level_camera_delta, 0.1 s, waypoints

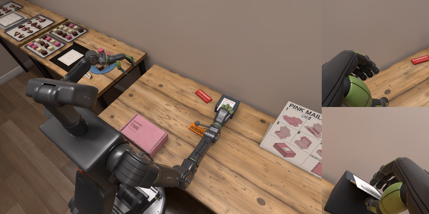R 317 963 674, 47 56 68, 34 -83 45, 24, tips 15 28 124, 21 66 125, 4 67 125, -13 66 122, -28 69 109. L -248 756 872, 52 85 -10, -69 35 -64, 50, tips 15 -14 124, 21 -79 125, 4 -80 125, -13 -80 121, -28 -82 109. Base. Camera 1842, -6 80 60, 100 8 0

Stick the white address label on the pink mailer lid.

R500499499500500500501t500500500i500500500m500499500r500498500l500497500 L500500500500500500499t500499500i500500500m500500500r500501500l500500500 B500500500
